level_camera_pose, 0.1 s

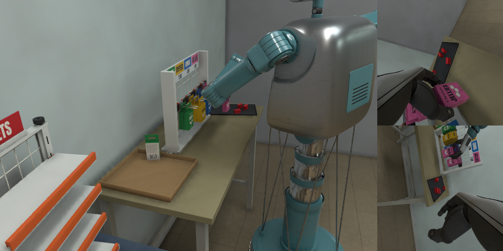R 618 551 1771, -5 85 52, -100 -4 -5, 24, tips 15 20 124, 15 74 126, 6 43 74. L 173 536 1564, -44 90 -3, -29 -17 -94, 56, tips 15 -11 125, 24 -83 126, 7 -82 126. Base. Camera 703, -1 40 91, 100 4 0
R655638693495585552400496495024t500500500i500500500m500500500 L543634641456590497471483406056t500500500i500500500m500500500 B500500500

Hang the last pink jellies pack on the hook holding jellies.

R654638693494585552400496495024t501500500 L541633650449586497474482405041t500495500i500502500m500503500
